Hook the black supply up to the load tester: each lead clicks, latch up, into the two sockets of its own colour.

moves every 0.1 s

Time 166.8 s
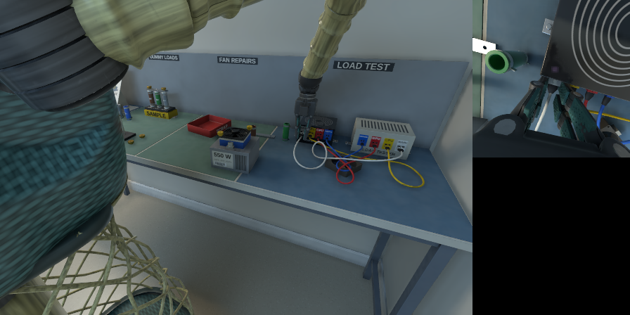C530 R569604476499600499590500457021e555467387

hold
R503500507
R504500509
R505500511501500499500
R505499511
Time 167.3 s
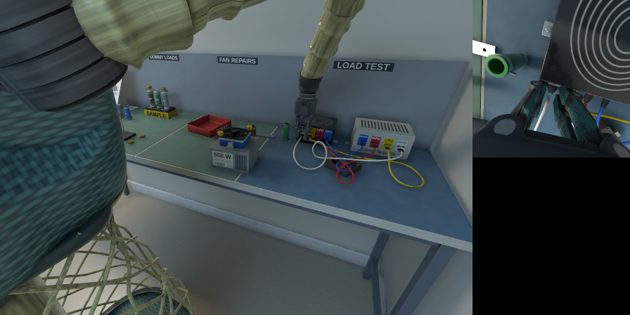C530 R569604477499600498590500457021e555469388

R504499509
hold
R502499504
R500499501
R499499500
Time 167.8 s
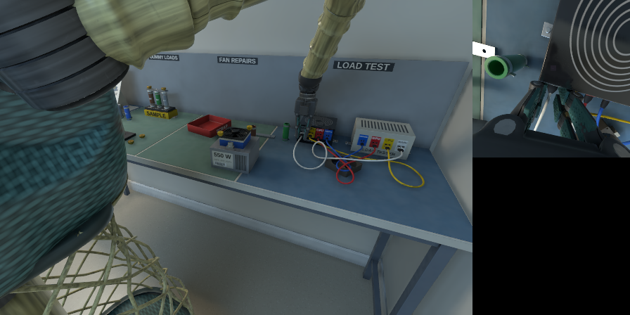C530 R569604477500600499590500457021e555468388

R500499499
R500499500
hold
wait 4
R500498499
hold
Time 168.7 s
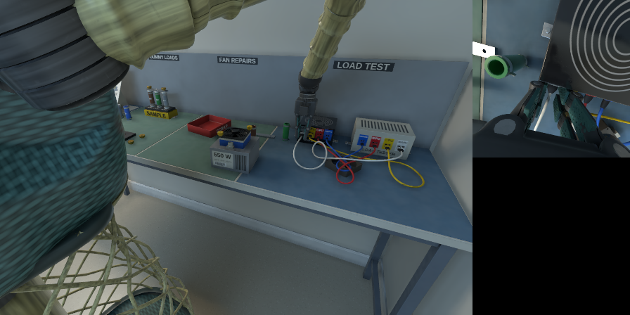C530 R569604477500600499590500457021e555468387

hold
R500498499500500500510
R500498499500500500505
hold
hold
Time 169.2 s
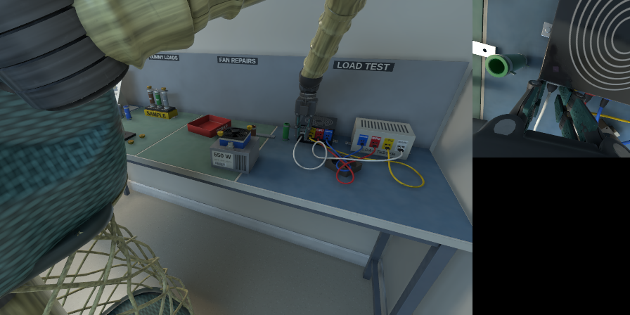C530 R570603477499600499591500457026e555468387

R500494498
R500484496
R505480486
R513484471
R517491466
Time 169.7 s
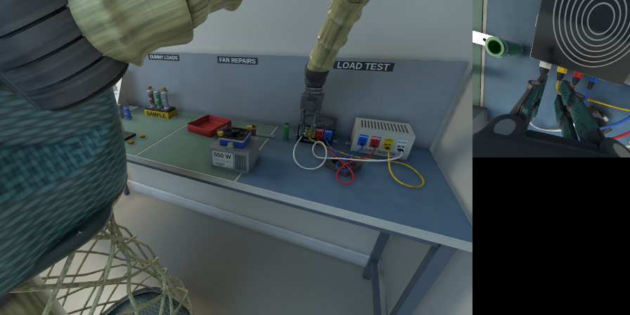C530 R574596469500600500590500457026e557462379

R516497471
R513499479500500500500
R509499483e503496487
R506498488
hold
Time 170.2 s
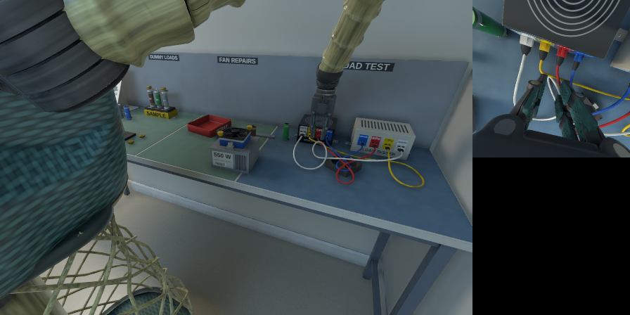C530 R580595459500600500590500457026e560460370

hold
hold
hold
hold
R499500501
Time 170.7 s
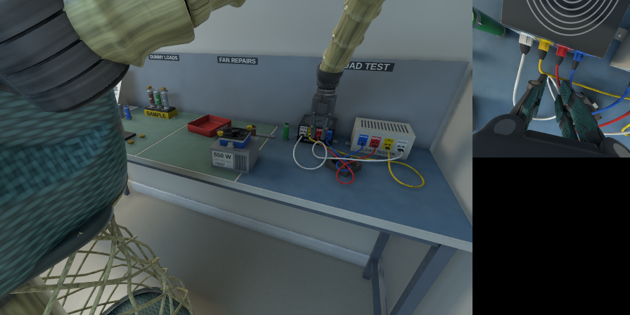C530 R580596459500600500590500457026e561460369

R499500501
hold
hold
R501501504500500500496
R503503508
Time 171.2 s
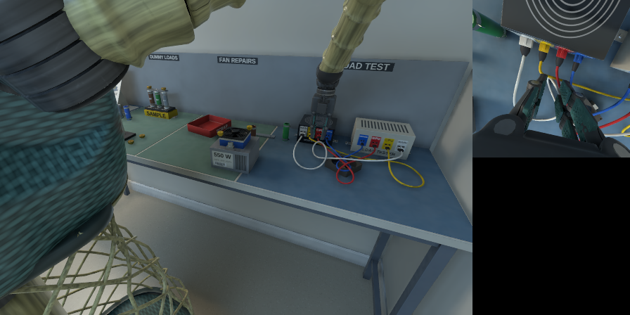C530 R580596460500600500590500457024e560461370

R506505513
R508506515
R506509512
R504511509
R501510504
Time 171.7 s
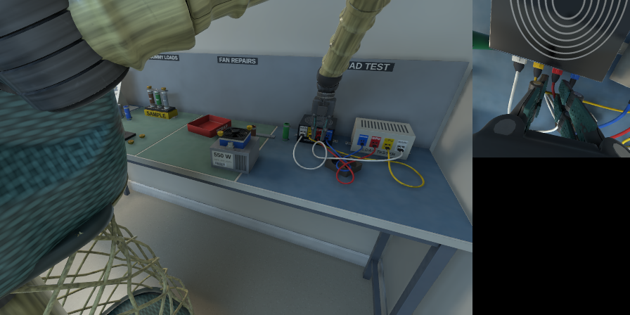C530 R583601467499600499590500457022e560467376

R500508502
R500506500
R499505500
R499503500
hold
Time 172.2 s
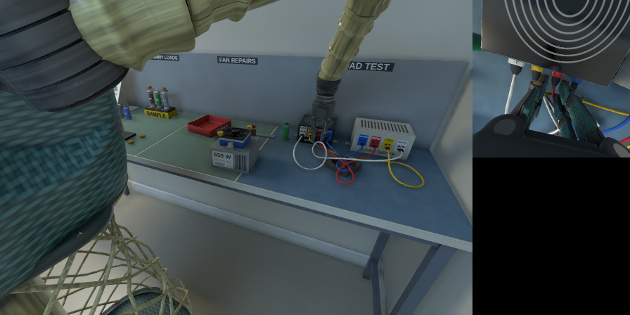C530 R583603467500600500590500457022e561469377

hold
R500501499500500500478
hold
hold
R499500500
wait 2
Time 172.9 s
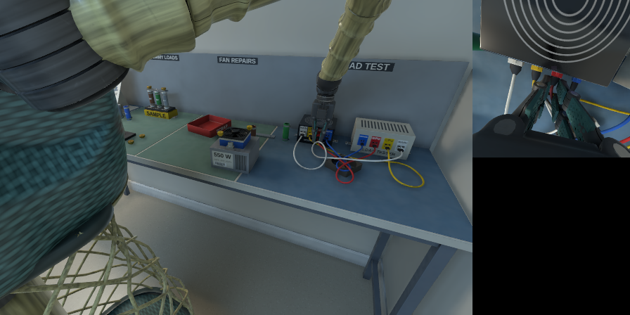C530 R583603467500600500590500457014e561469377

R500500501
R501500503
R503500506
R505500510
R506500514
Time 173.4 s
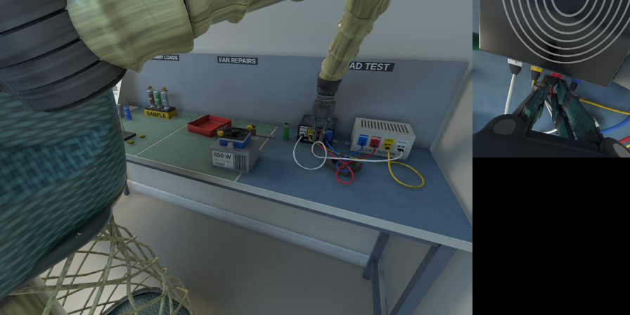C530 R583603467498600498590500457014e561471378

R507500516
R508500518
R508501518
R506502515
R504502512
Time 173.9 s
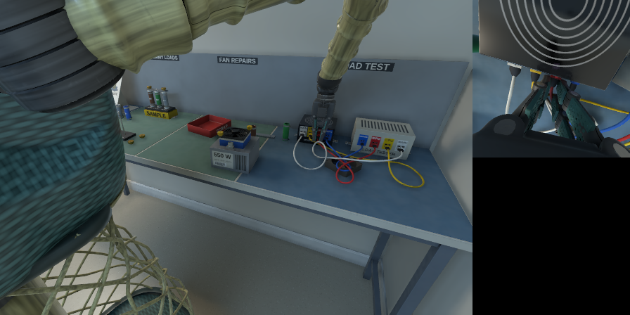C530 R584603468498600496590500457014e560472379

R502502508
R500502504
R499501502
R498501502
R499501501
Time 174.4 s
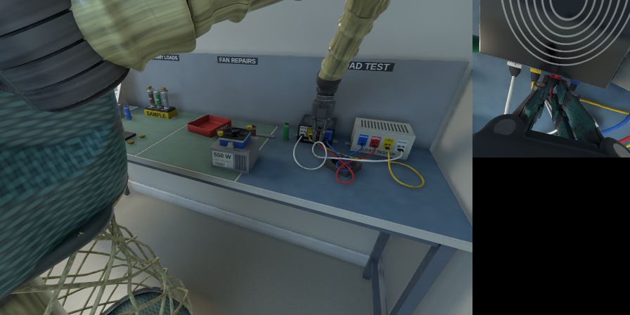C530 R584603468500600499590500457014e561470378

hold
hold
R499501502501499500510
R499501501501499500508
R499500501500500500500
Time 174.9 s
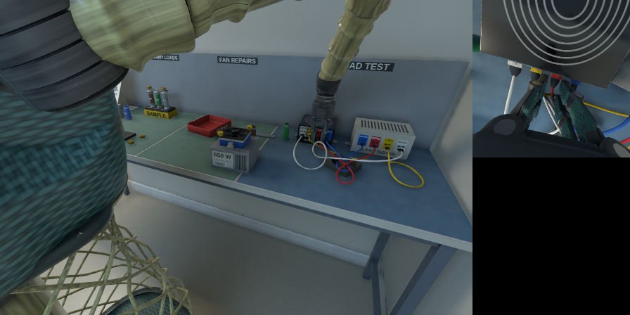C530 R583604467500600500591500458022e561470377

hold
R500494501e498494501
R500483501
R497474503500495500500
R493471506500486500500
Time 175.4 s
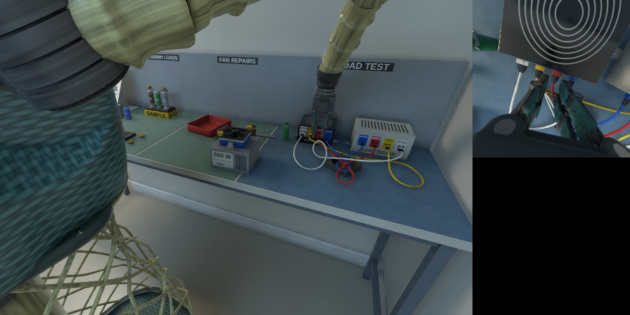C530 R583596468500600500593500463022e560466376

R490472509500477500500
R488476512500470500500
R485481515500468500500
R482485517500467500500e498499504
R480490519500467501500e498503507
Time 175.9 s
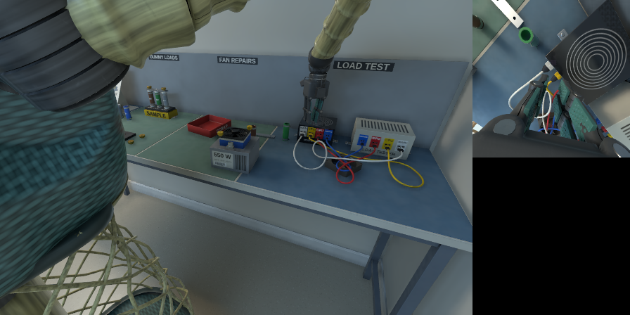C530 R575585475500600500598500519022e560463374

R479494520500467501500e498505509
R479498520500467500500
R478500520500467500500
R479502520500468500500
R481503519501471500500
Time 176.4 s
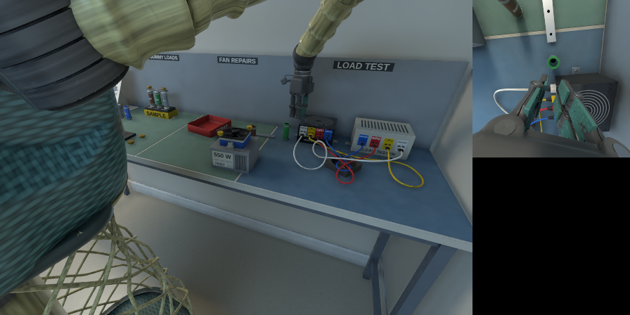C530 R563584486500600500569500572022e558467381

R483504516500475500500
R487503512500480501500
R490503509500485501500
R493503507501489500500
R495501505501493500500
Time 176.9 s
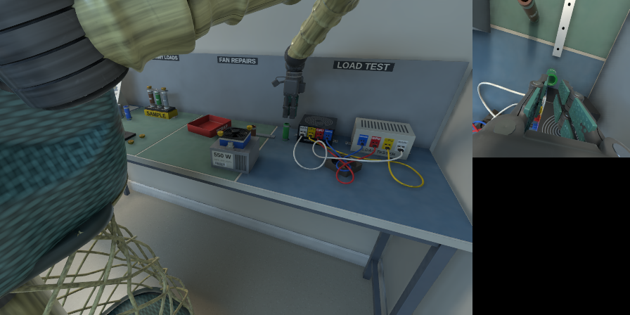C530 R557586491500600500543500590022e557471385

R498500502500497500500
hold
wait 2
R499500500
R499500500500500500522
hold
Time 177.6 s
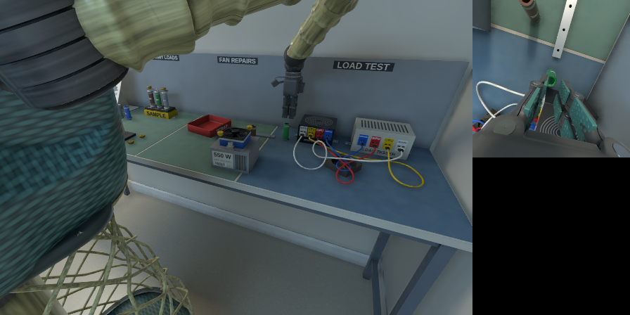C530 R557586492500600500542500591027e557471385

hold
hold
R498504500
R495512500
R494519500
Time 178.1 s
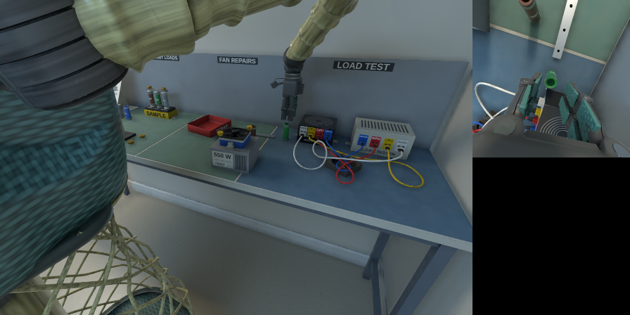C530 R556589492500600500542500591044e557473386

R496522500
R499520500e498508508
R500516500e498506506
R499512500
R499509500
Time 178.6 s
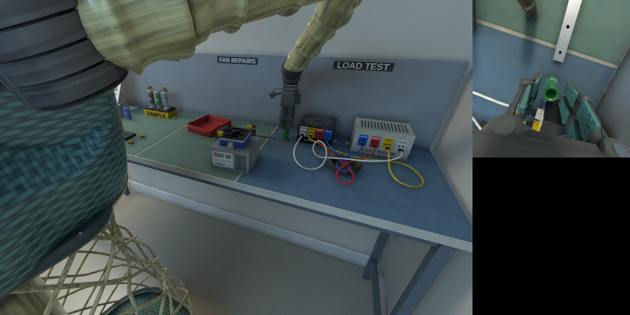C530 R555599491500600500542501591044e556477389

R500505500
hold
hold
hold
R499499501500500500475
hold
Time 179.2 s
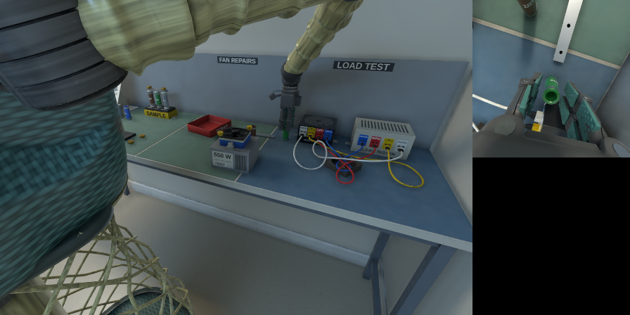C530 R555600492500600500542500591044e556478390

R500500500
hold
hold
hold
R500500500500500500493
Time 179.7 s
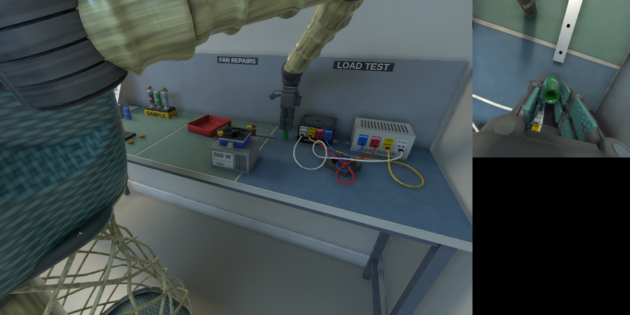C530 R555600492499600500542501591024e556478389

R500500500500500500504
hold
hold
R499500500
hold
hold
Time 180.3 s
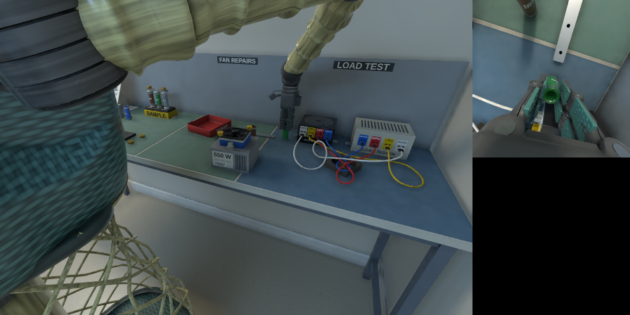C530 R555600492500600500542500591024e556478389

R500496500
R500491500
R500485500
R499481499
R497476494
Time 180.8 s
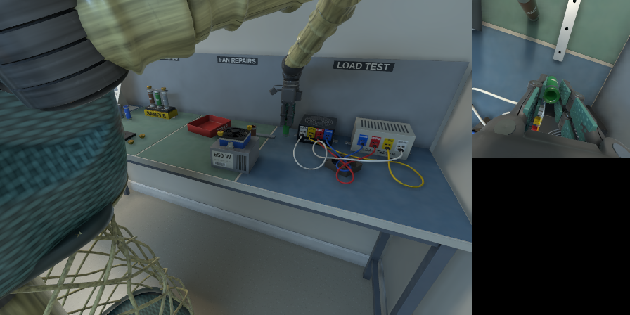C530 R555593491499600500542500591024e557475388

R496473486
R495475476
R495480467
R501486463
R507491462
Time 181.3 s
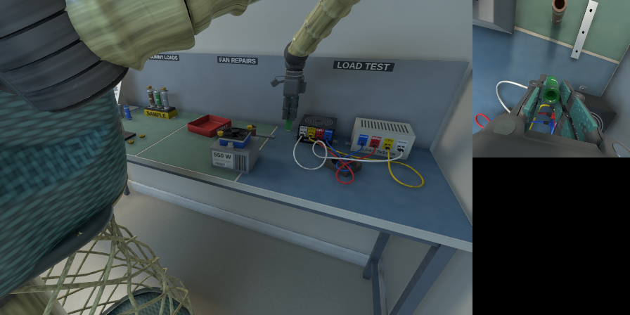C530 R555582475500600500542500591024e561464373

R514495462
R519498464e508494468
R521502466
R519508469
R513516480
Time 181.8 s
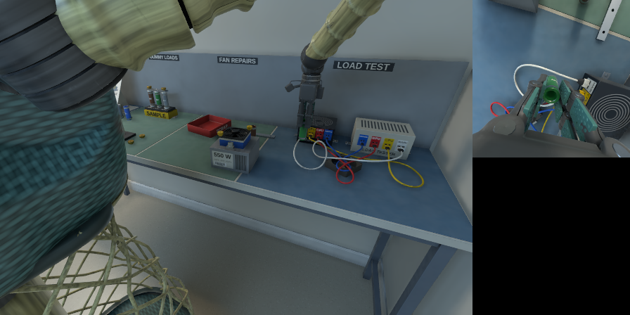C530 R565584457499600500542500591024e566463356

R506521492
R501520499
R499516500
R499511500
R500508499
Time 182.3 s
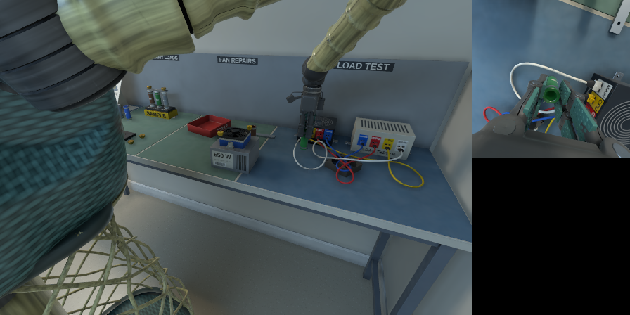C530 R566593456499600500542501591024e567468357

R500504500
hold
hold
R498499501
R499500501
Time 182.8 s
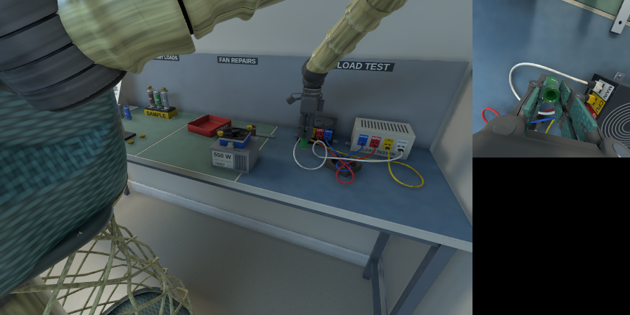C530 R566594457499600500542501591024e567468357

R500503500
R500507499
R500509499
R499509500
R499507500
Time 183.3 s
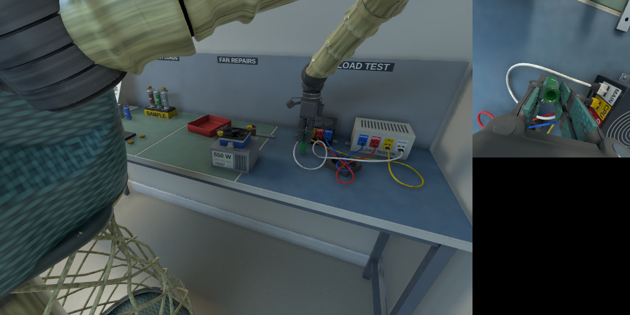C530 R566598456499600500542501591024e568470358

R499506500
R499504500
R499503500
hold
hold
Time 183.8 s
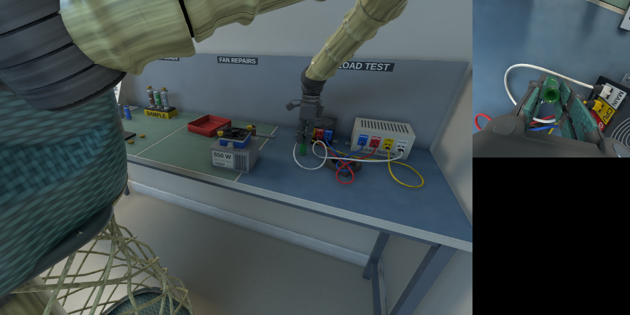C530 R566600456499600500542501591024e568471359

R500501500500500500518
hold
hold
hold
hold
hold
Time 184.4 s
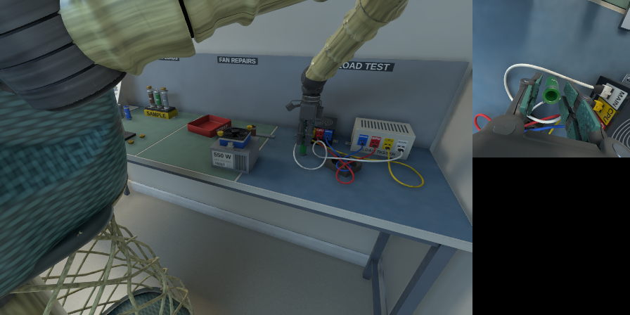C530 R566600456499600500542501591043e568472359

R499498500
R499492500
R500483500
R500473500
R499469500
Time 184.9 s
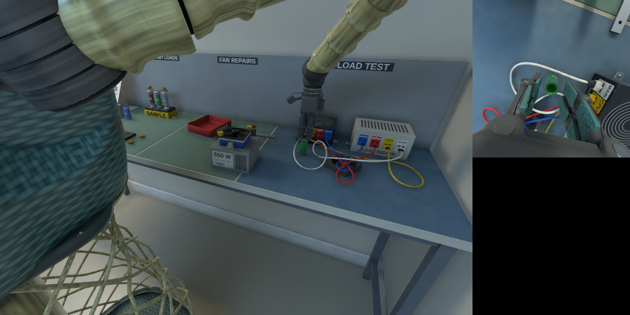C530 R566592456499600500542500591043e568468356

R499479501
hold
R500499501
hold
R500499500500501500528
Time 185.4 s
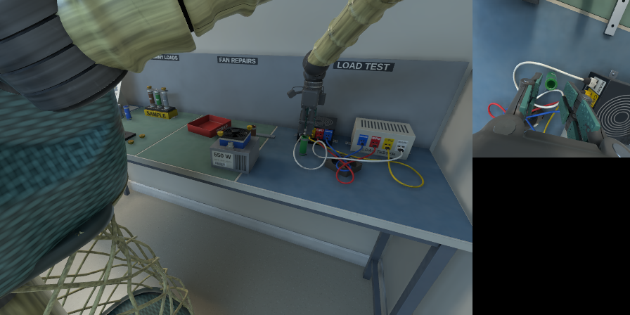C530 R566588456499600500542501591043e567466355

R501495498501507501500
R504489496502514502500
R507484494503521504500
R510480492504527505500
R511479491505529505500e500490474
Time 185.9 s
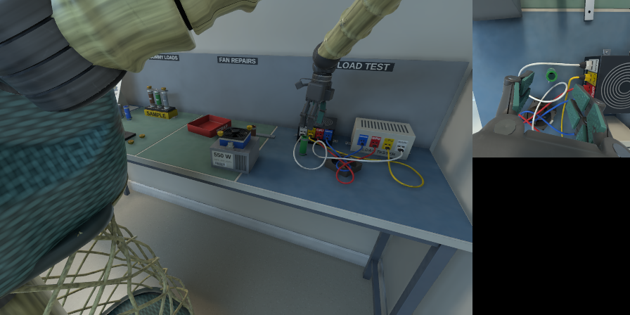C530 R570580454494600506572500570070e568463347

R511480491506529504500
R511481491506529504500
R513481491506529503500
R514482490506529502500
R514482490507529501500
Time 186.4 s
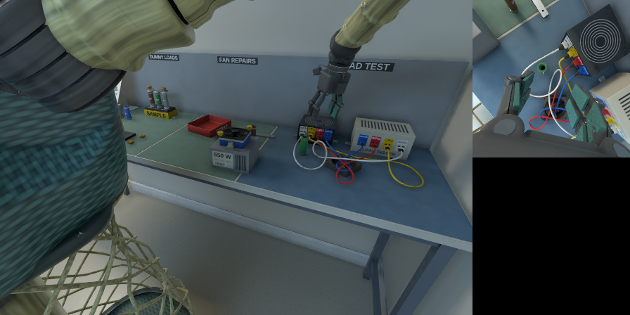C530 R578571449495598521598500522070e568458333

R514483489507529501500
R515483489507528500500
R515485490507527499500e490478486
R513487490506525499500
R511489492504520499500
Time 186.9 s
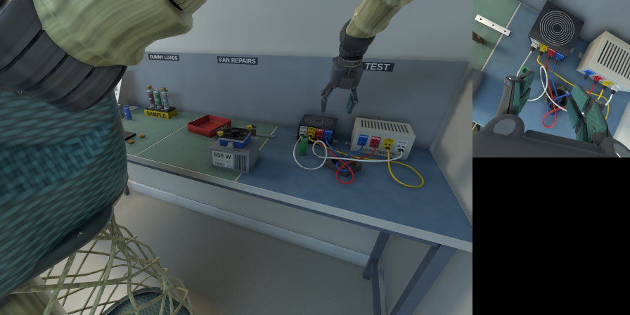C530 R586563443509594533596501472071e564448322

R508492494503515498500
R506494496502511498500
R504496497501508499500
R502497498
R500499499500501500500
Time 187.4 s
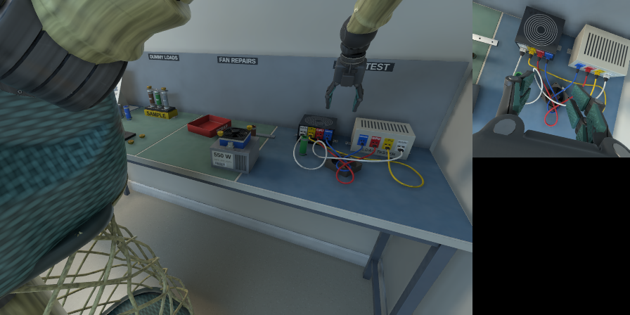C530 R589560441515593534591500458070e561442322

hold
hold
hold
hold
hold
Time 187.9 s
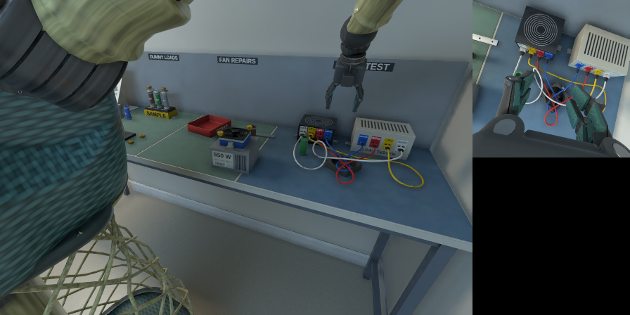C530 R589560441515593534591500458071e561442322

hold
hold
hold
hold
hold
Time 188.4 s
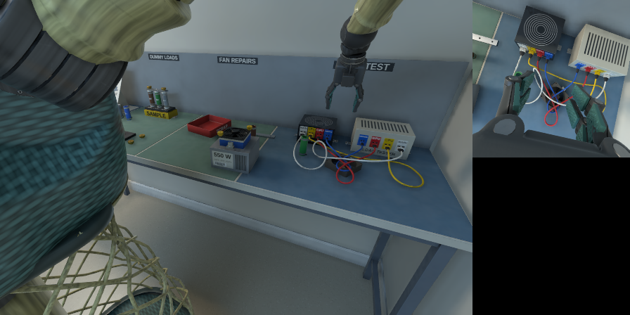C530 R589560441515593534591500458070e561442322

done
